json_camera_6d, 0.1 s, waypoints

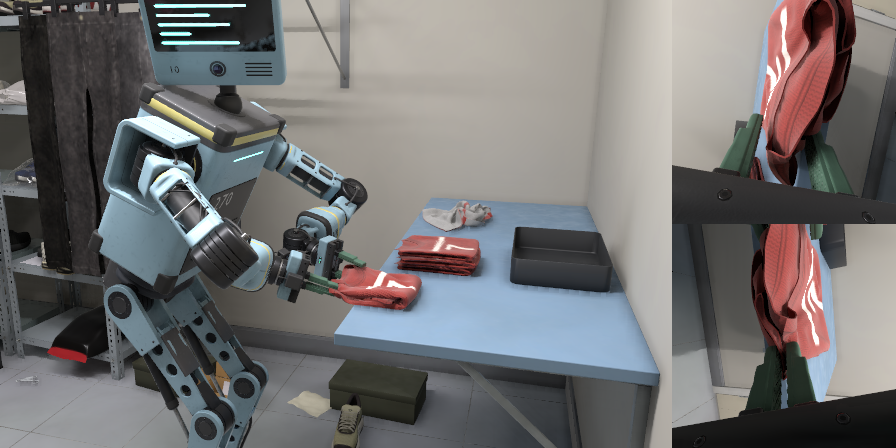R -10 155 1482, 94 32 11, 34 -92 -21, 7. L 58 124 1585, 81 33 -49, -16 92 35, 40. Base. Camera 1361, 0 -97 -25
{"right": {"position": [-0.010, 0.155, 1.482], "rotation": [-0.035, -0.238, 0.971, 0.335, -0.918, -0.213], "gripper": 0.007}, "left": {"position": [0.058, 0.124, 1.585], "rotation": [-0.567, 0.202, -0.798, -0.163, 0.923, 0.350], "gripper": 0.040}, "base": [0.000, 0.000, 0.000]}

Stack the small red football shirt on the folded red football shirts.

{"right": {"position": [-0.010, 0.155, 1.482], "rotation": [-0.042, -0.238, 0.970, 0.348, -0.914, -0.209], "gripper": 0.007}, "left": {"position": [0.056, 0.128, 1.588], "rotation": [-0.562, 0.210, -0.800, -0.162, 0.921, 0.355], "gripper": 0.029}, "base": [0.001, 0.000, 0.000]}
